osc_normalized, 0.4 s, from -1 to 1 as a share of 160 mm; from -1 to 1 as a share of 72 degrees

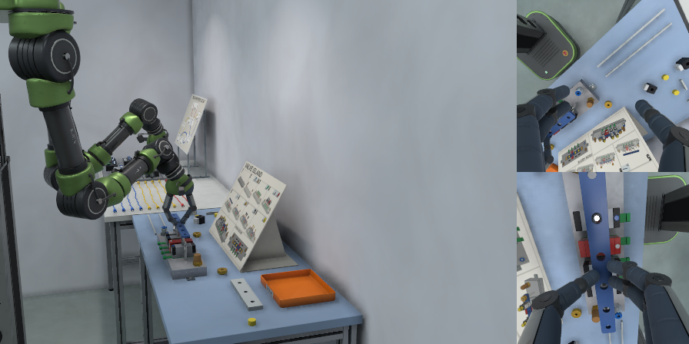R 430 97 929, -5 0 -100, -100 -1 5, 10, tips 0 -13 144, 12 14 146, -12 14 146. L 401 360 1041, 0 0 -100, 71 71 0, 85, tips 0 52 145, 12 -51 147, -12 -51 147. Base. Camera 172 -1632 1453, 29 94 -21, 96 -29 0

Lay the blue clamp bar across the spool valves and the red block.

[0.003, 0.002, -0.049, 0.000, 0.000, 0.000, 1.00, 0.000, 0.000, 0.000, 0.000, 0.000, 0.000, 0.000, 0.000, 0.000, 0.000, 0.000, 0.000, 0.000, 0.000, 0.000, -0.36, 0.000, 0.000, 0.000, 0.000, 0.000, 0.000, 0.000, 0.000, 0.000, 0.000, 0.000, 0.000]
